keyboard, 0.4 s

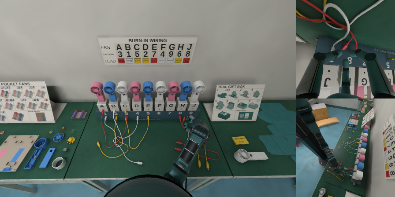R 267 680 445, -17 64 75, -96 -28 2, 22, tips 0 -20 153, 16 9 152, -17 10 153. Base. Head 0 46. Camera 757, 0 72 70, 100 0 0

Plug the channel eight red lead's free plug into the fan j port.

> a3 f18 w9
